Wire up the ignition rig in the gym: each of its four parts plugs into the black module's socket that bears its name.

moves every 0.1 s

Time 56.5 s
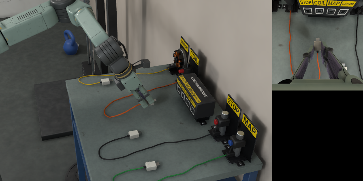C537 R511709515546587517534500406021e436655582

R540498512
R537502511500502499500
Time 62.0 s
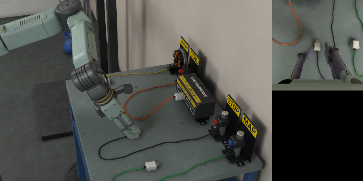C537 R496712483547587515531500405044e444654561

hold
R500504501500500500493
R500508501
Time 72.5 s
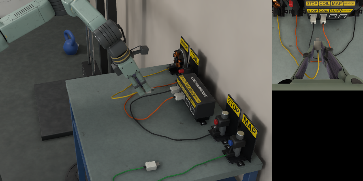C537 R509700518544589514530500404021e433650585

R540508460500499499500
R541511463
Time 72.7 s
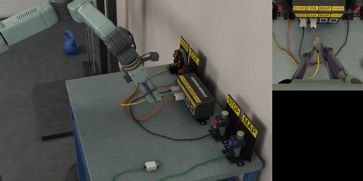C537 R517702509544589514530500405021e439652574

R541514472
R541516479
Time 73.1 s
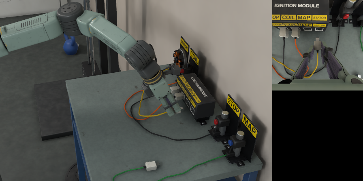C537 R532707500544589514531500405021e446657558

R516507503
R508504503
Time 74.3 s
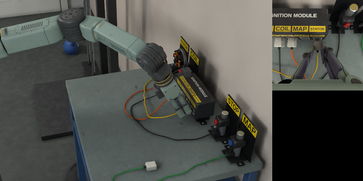C537 R540709501544588515531501405021e447660554

R511502504
R512502504500500497500
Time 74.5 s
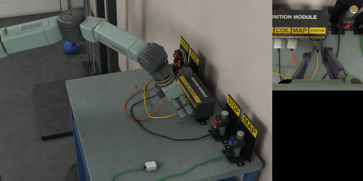C537 R541709502545588515531500405021e447660553

R512502504
R513503504
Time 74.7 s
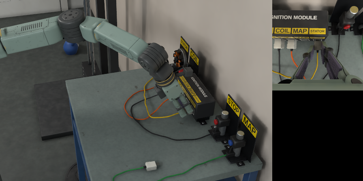C537 R541709502545588515531501405021e447660553

R513503504
R509502503
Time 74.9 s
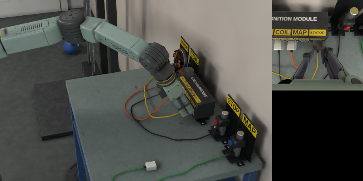C537 R542709502545588515531501405021e447660552

R504501502500501498500
R499500500500501500500
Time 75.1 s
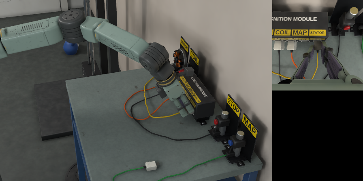C537 R542709502545588515530500405021e447660553

R498500500
hold
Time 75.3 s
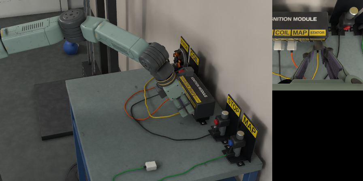C537 R542709502545588514530500405021e447660553

hold
R499500500500499500510
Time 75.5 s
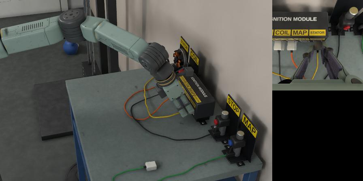C537 R542709502545588514530500405022e447660553

R500500500
hold
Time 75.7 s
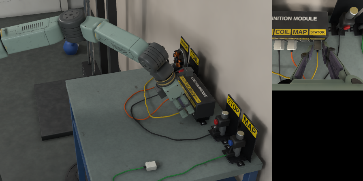C537 R542709502545588515530500405031e447660553

hold
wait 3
R493491495
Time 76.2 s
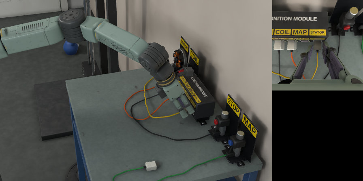C537 R542709502545588515530500405031e447660553

R486483487500500500513
R477478474500501500500
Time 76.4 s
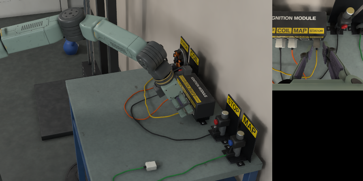C537 R540706500545588515530500405032e447658553

R472481464500501500500
R470487456500502499500
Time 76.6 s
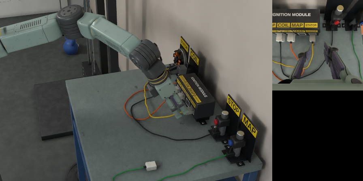C537 R534702493545588514530500404044e447655551

R470493452500502499500
R471499451500502499500
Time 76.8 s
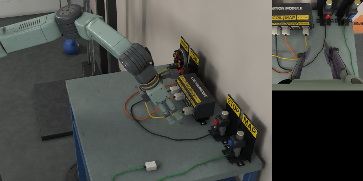C537 R528700483547587514528500404044e447654547

R471503449500503499500
R472508449501503498500
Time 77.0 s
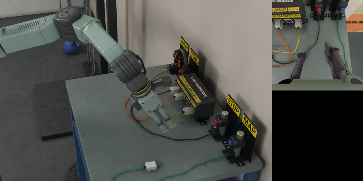C537 R522700473548587513527500404044e447653542

R473512450501503498500
R475517454500502499500
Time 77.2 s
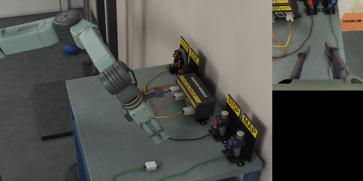C537 R517703462549586513525500403044e447654536

R478521461
R484521472500501500500
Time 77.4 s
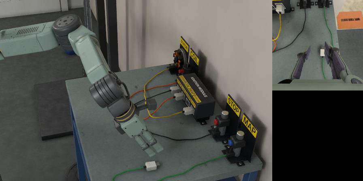C537 R512707454550586512524500403044e447656530

R490518482
R495512491
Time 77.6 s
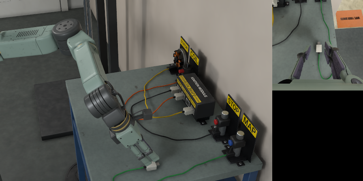C537 R510711450550586512523500403044e447657527

R497507496
hold
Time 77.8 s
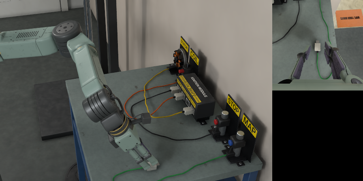C537 R510712449550586512523500403044e447658526

hold
hold
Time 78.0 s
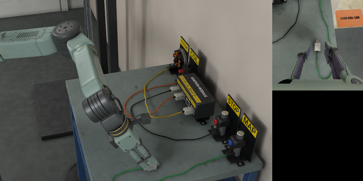C537 R509712449550586512523500403044e447658526

R500504500500500500493
R500508500
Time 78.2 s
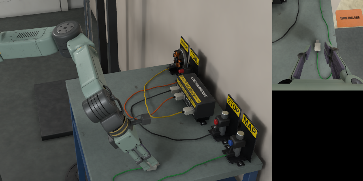C537 R509713449550586512523500403040e447659526

R500513500
R500514500
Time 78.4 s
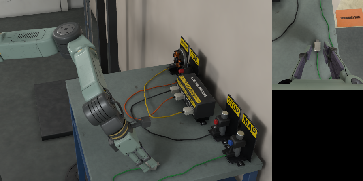C537 R509716449550586512523500403037e448660526

R500512501
R500508501500501500463
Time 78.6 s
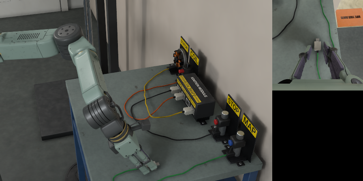C537 R509718449550586512523500403037e448661526

R500505501
R500503500
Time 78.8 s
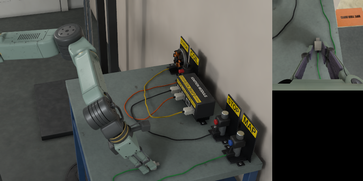C537 R509719449550586512522500403023e448661527

hold
hold
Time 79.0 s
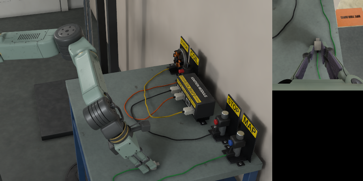C537 R509719449550586512522500403022e448662527

R503490503
R506479508
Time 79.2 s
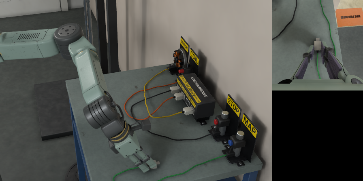C537 R510717450550586512522500403021e448661527

R511469520500499500500
R512468531500498500500
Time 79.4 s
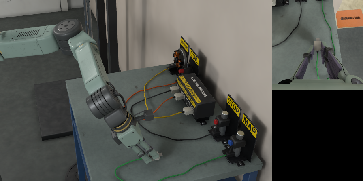C537 R512710454550586512523500403021e448658529

R514472543500498500500
R513479547500498500500
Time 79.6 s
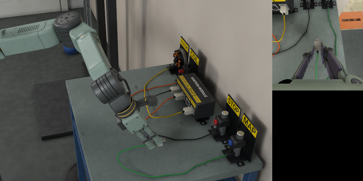C537 R515705463550586512524500403021e447655536

R512486552500497500500
R511491553500497500500
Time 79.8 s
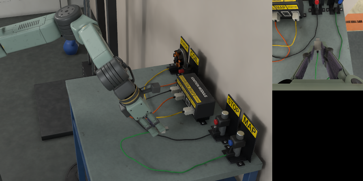C537 R517703474550586513526500404021e447653545

R511496552500497500500
R512500553
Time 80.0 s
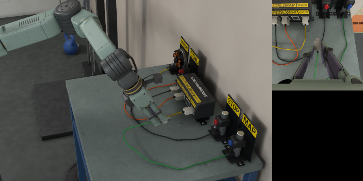C537 R519702485550586514528500404021e445652553

R514505554500497501500e493504538
R516508550e494509533
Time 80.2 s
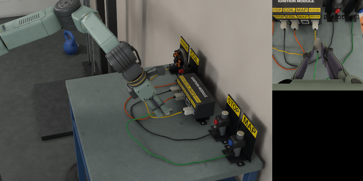C537 R522703496549586515530500405021e444652561

R521512544
R524513537501499500500
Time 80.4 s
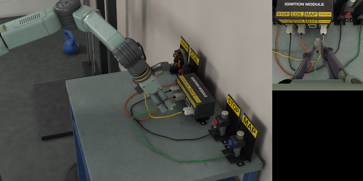C537 R526705504548586515530500405021e443655567

R524512526
R520509515
